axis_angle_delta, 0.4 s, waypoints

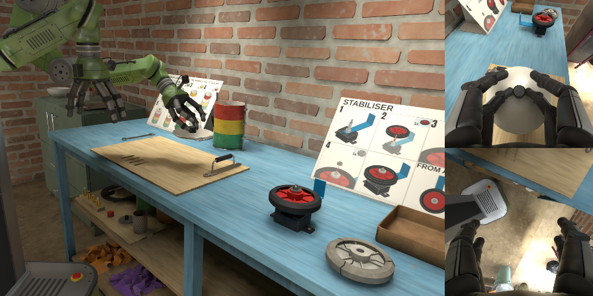R 368 -123 219, 2 4 -100, 93 -38 1, 126, tips 18 -74 147, 18 74 147, -18 74 147, -18 -74 147. L 625 49 166, 63 -44 -64, -57 -82 1, 35, tips 19 26 147, 18 -26 147, -18 -17 149, -18 19 149. Base. Camera 688 -965 396, 3 95 -29, 100 -2 4

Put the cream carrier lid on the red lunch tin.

right position: 0.0 0.0 0.0; rotation: -0.88 0.48 0.04 0.1
left position: 2.4 9.2 3.7; rotation: 0.04 -0.02 1.00 9.2; gripper: 3.6; thumb: 0.0 0.0 0.0; index: 0.0 0.0 0.0; middle: 0.0 1.3 -0.4; ring: 0.0 -1.3 -0.4
base: 0.0 0.0 0.0
